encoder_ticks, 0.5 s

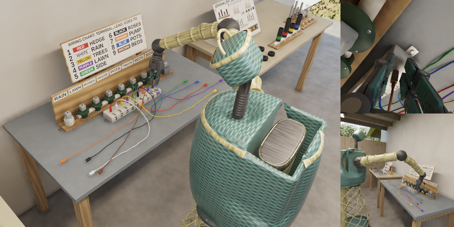R joints 114 49 32 75 -41 -63 -108, 803 -498 69, -9 30 -95, -96 -29 0, 22. Torso joints 681. Base. Camera -266 944 1355, 41 -64 -65, -82 -58 5
3347,2608,2411,2903,1587,1334,823,22,681,0,0,2048

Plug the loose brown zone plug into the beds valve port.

3431,2615,2387,2926,1564,1308,909,22,682,0,0,2048
